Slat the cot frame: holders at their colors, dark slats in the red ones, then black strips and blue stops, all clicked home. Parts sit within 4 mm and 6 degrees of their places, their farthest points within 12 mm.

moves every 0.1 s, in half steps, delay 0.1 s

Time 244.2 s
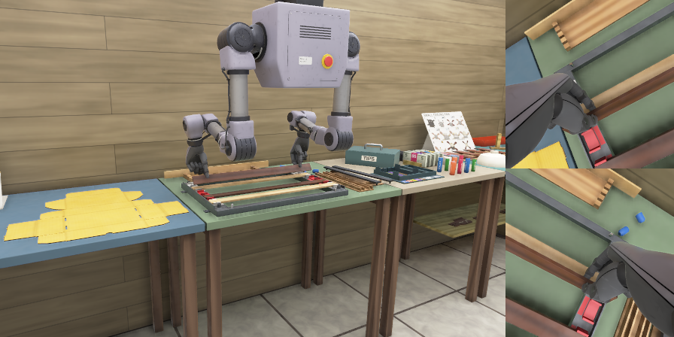C513 R556595682511580442463558573000t515538623i521554625m505544563r488542556l472539551e586553618 L454595629541581458539443428000t515462624i521446625m505455563r488458555l472460551e492553568

R520506471490498495500 L520506471490502493500
R509502488 L509502488
hold
R500500500 L500500500
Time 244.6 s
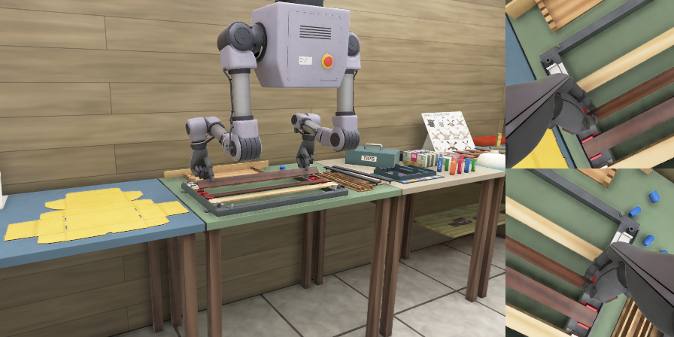C513 R562596675514575436465564568000t515538623i521554625m505544563r488542556l472539551e590553614 L459596621545575452536436433000t515462624i521446625m505455563r488458555l472460551e495553564

hold
hold
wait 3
R500506500 L500506500
R500514500 L500512500
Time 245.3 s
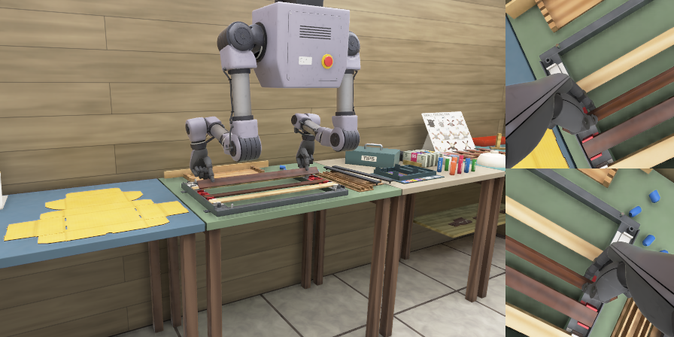C513 R562597675514575436465565568000t515538623i521554625m505544563r488542556l472539551e590553614 L459596621545575452536435433000t515462624i521446625m505455563r488458555l472460551e495553565

R500518500 L500518500
R500520500 L498520500
R500516500 L500518500
R500510500 L500510500
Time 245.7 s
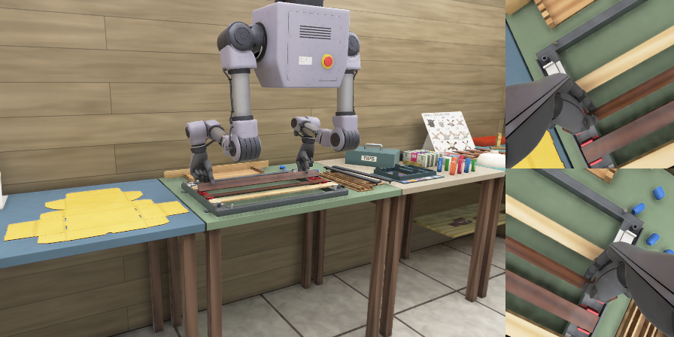C513 R562601674514575436465565568000t515538623i521554625m505544563r488542556l472539551e590553614 L459600621545575451536435433000t515462624i521446625m505455563r488458555l472460551e495553564

L500504500
R500502500
hold
L500500500
Rt503521491i499480490r500501500l500501500 Lt502478491i498522489
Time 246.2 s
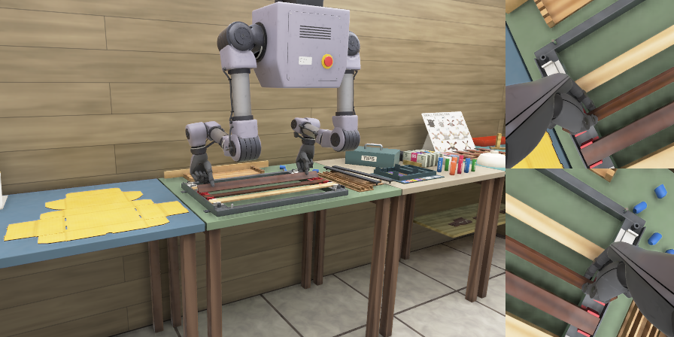C513 R562601674514575436465565568000t515538623i521554625m505544563r488542556l472540551e590552613 L459601621545575452536435433000t515462624i521446625m505455563r488458555l472460551e495553564

Rt501507497i500493497r500501500 L500502500t501492498i500508497
R500502502t500499500i500501500r500499500l500499500 Lt500501500i500499500
R498504502r500499500l500499500 L500504502
R498504504502500502500 L498504502502500500500
R498506504506500504500t500499500i500500499 L498506504508500502500t500501500i500500499
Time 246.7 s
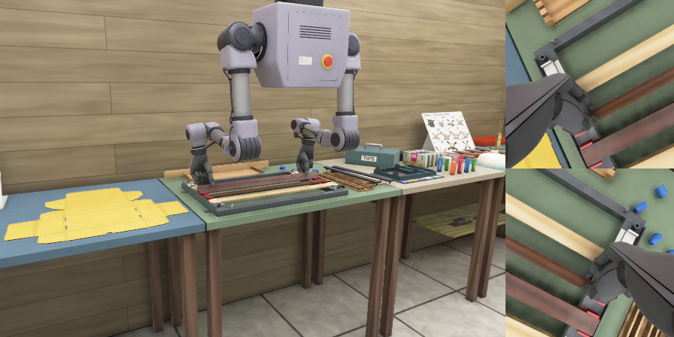C513 R562602675514575436464564568000t515536624i521556625m505544563r488542556l472539551e590553614 L459602621545575451535435432000t514464624i521444626m505455563r488458555l472460551e495553564

R500508502512500505500t500497500i500502500 L500508502512500505500t500503500i500498500
R502510498516500507500t500492500i501507500m500499503r500499503l500499502 L502510498516500509500t501507500i501492500m500501503r500501503l500501502
R502510494519500511500t500489500i501513500m500500506r500499505l500499504 L502510494519500511500t500510500i501488500m500501507r500502506l500501504
R502508494523500513500t500488500i501513500m500500506r500499505l500498505 L504508494523500511500t500511500i501488500m500502507r500503507l501502505
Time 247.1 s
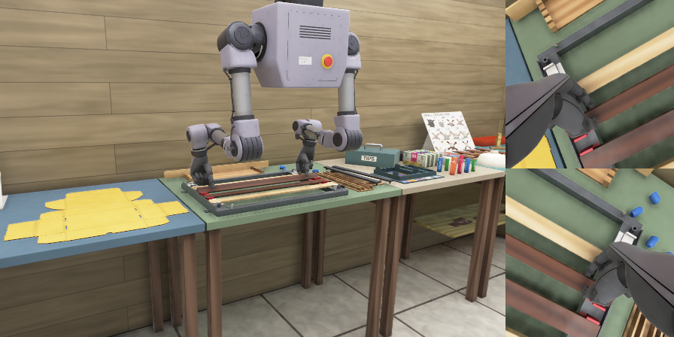C513 R561604675511581443461556573007t515531624i522561625m505544565r488541558l473539552e592552610 L459604622541581459538444427007t515469624i522439626m505456565r488458557l473461552e496552561

R502504494523502513500t500490501i501511501m500500506r500499506l500499505 L502502494523500511500t500511500i501490500m500500506r500501506l500501505
R500496498523502513500i501511501m500500505l500500504 L500496498523500513500i501493500m500500505r500500504l500501504
R498490502521500511500i501510501m500500504r500500503l500500503 L500490500521500511500i500493500r500500503
R498486504516500507500i501509501r500500502 L500486502516500507500r500500502
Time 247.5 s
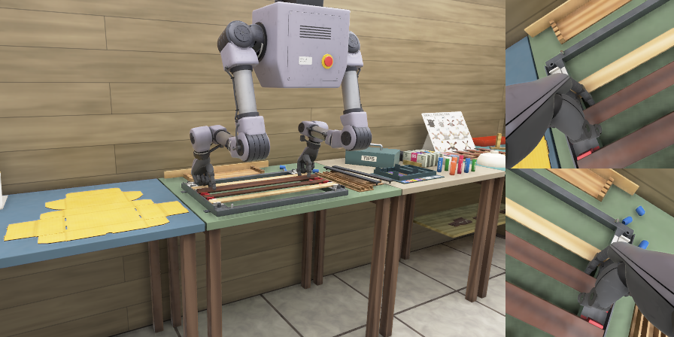C513 R562604675502590457457539581024t515519625i523572625m505544573r489540565l473538558e597549601 L459604621533590473542460419023t515481624i523428626m505457573r489460564l473463558e501550551

R498484502508500504500 L498484500508500504500i500496500
R502488498i500502500 L500488500i500501500
R504492494i500498500 L504492496
R504496494i500496500 L504496492
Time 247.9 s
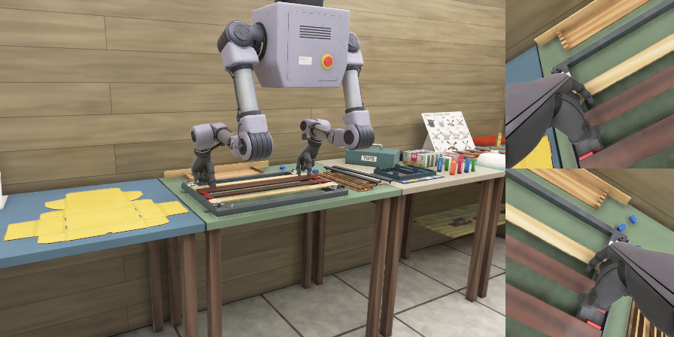C513 R562602675500593462456534583027t515519625i523579626m505544574r489540566l473537559e599548597 L459602621531593478543466416026t515482624i523424626m505457574r489460566l473463559e503548548

R502498492 L505498490
R504500492 L505500490
R505502490 L502502492
R504502492 L502502494
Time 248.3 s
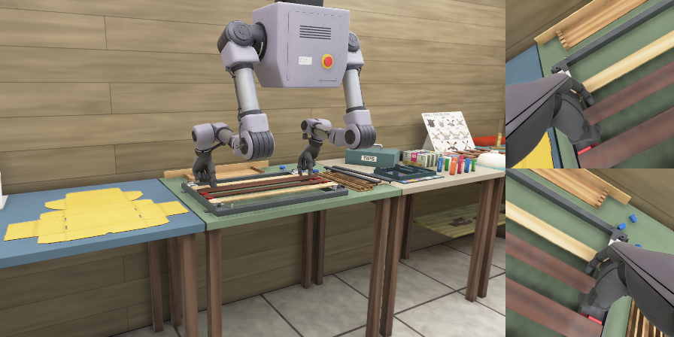C513 R562601673500593462456534583026t515519625i523575626m505544574r489540566l473537559e599547596 L460601619531593478543466417026t515482624i523425626m505457574r489460566l473463559e504547546

L502500496
hold
R500498502 L500498502
R498496506 L498498506
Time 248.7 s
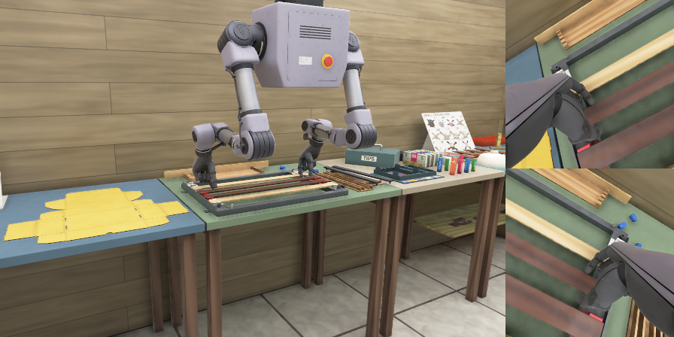C513 R563602673500593462456534583026t515519625i523575626m505544574r489540566l473537559e600547595 L460601619531593478543466417026t515482624i523425626m505457574r489460566l473463559e505547545

R496496508 L496496508
hold
hold
hold
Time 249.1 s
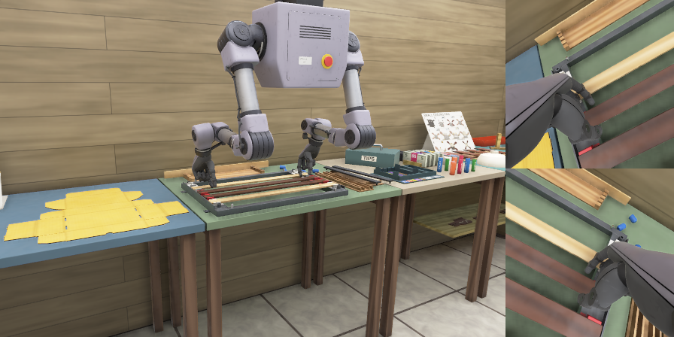C513 R562601674500593462456534583026t515519625i523575626m505544574r489540566l473537559e599547596 L460601620531593478543466417026t515482624i523425626m505457574r489460566l473463559e504548546

hold
R498488504504500500500t501502500i500496500 L498488504504500502500t500499500i500502500
R493476514506500502500t500506500i499493500 L493476514506500502500t500495500i499505500
R474466539508500504500t500509500i499490500 L476468539510500505500t500492500i499508500
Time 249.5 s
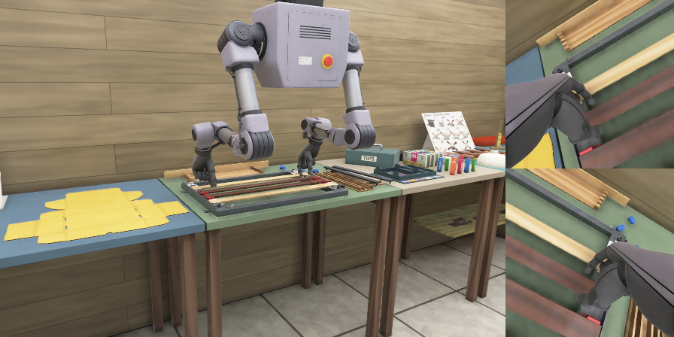C513 R562599674500593464456533584024t515520625i523573626m505544574r489540566l473537559e599547595 L460599621530593480544468416025t515481624i523427626m505457574r489460566l473463559e504547546

R456462570512500507500t500511500 L456464568512498507500t500490500i499510500
R441468589512500507500t500505499i499493499 L441468587512498507500t500490500i499505500
R441478591512500507500t500505499i499495499 L441478589512500507500t500497500i499505500
R439486593512500507500i499495499 L441488591512500507500t500497500i500504500
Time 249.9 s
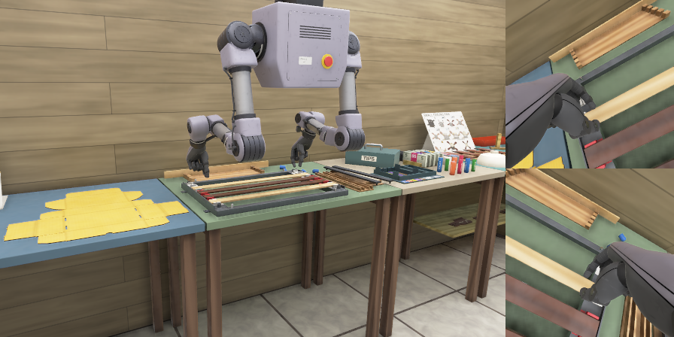C513 R552593689496595470455525586009t515530624i522563626m505544574r489540566l473537559e592551605 L450593635526596487545476414009t515470624i522436626m505457574r489460566l473463559e498551554

R439494593512500507500t501512497i499487496m500500498r500500498l500501499 L441494593512500507500t500501500i500501500
R439498595512500507500t500500501i500499500m500500501r500501500l500500501 L439498595512500507500t501492498i500508497m500499499r500500499
R439498595514500507500t500502500i500498500m500500501r500501500l500500501 L437500595512500507500t500500501i500501500m500499500r500500501
R439498595514500507500t501510497i499492497m500500498r500500498l500500499 L439500593512500507500t500501500i500501500r500500501
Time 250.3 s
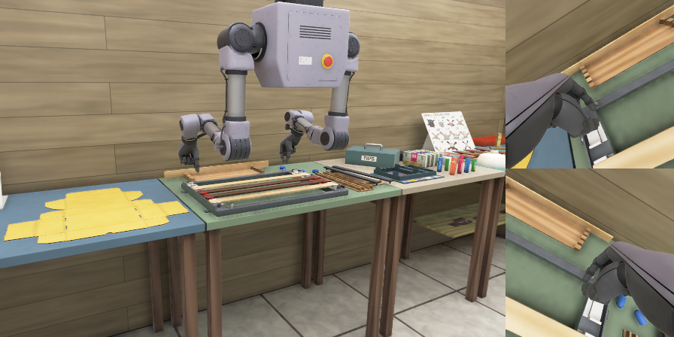C513 R541592706492597477454517587000t515537623i521554623m505544573r489540565l473538559e581553621 L439592652523597494546484413005t515469624i522440625m505457574r489460566l473463559e486553570

R439500591512500507500t500498500i500504501m500499500r500499500l500501500 L441500591514498507500t501491497i499509497m500500499r500500499l500500499
R439500591512500507500m500500501l500500501 L441500591514498507500t500499500i500499500m500500501r500500499l500500501
R439500593514500507500r500500502l500500501 L441500593512500507500l500500501
R439504595514500507500t500497501 L439502593512500509500r500500501
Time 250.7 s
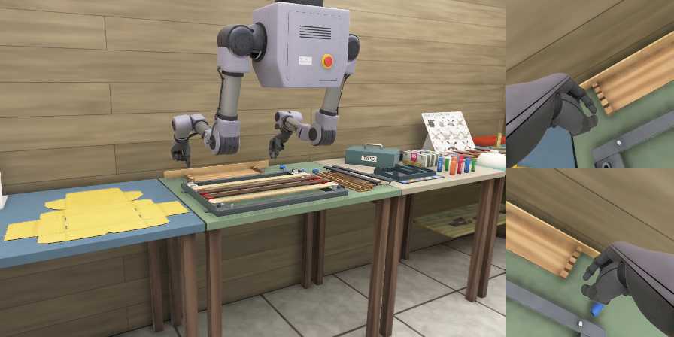C513 R526592729487598486453506588002t515534624i522559625m505543574r489540565l473538560e572551637 L424592675518598503547494412000t516464623i521444624m505456574r489460565l473463559e476552585

R441508595514500507500 L441506591514498509500
R441512593514500507500 L441514591514498507500
R445514585512500505500 L445516585512500507500
R457516566510500505500 L457516566508500506500
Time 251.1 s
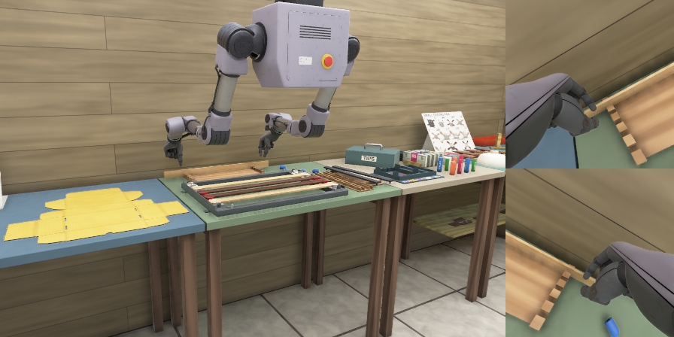C513 R513593749483598495452496588004t515533624i522560625m505544575r489540566l473538560e563545653 L411593695514598512547504412004t515467624i522440625m505456575r489460566l473463560e466545602

R472512545508500504500 L472512543506500504500
R487510519 L487508519
hold
hold
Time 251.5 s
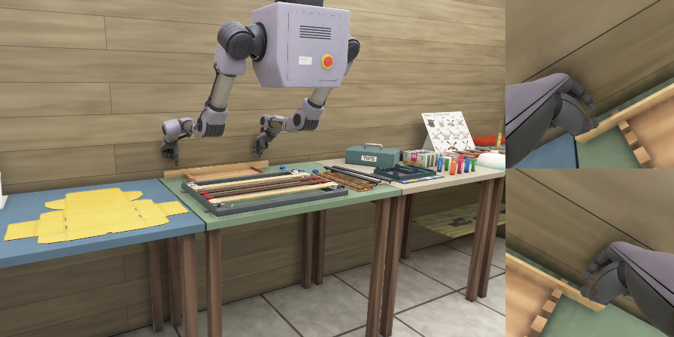C513 R508595758481598499452492588004t515533624i522560625m505544575r489540566l473538560e558539663 L406595703511598515547508412004t515467624i522440625m505456575r489460566l473463560e461539611

hold
hold
hold
hold
R502512498 L502514498502500500500
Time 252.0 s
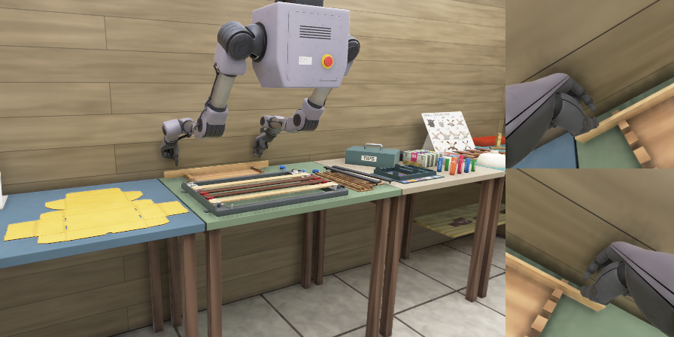C513 R508595757480598499453491588004t515533624i522560625m505544575r489540566l473538560e558539663 L406595703511598515547508412004t515467624i522440625m505456575r489460566l473463560e461539611

R504526496 L504526494
R506542494 L507542490
R504546496 L504548494500498500500
R502538498 L502538498
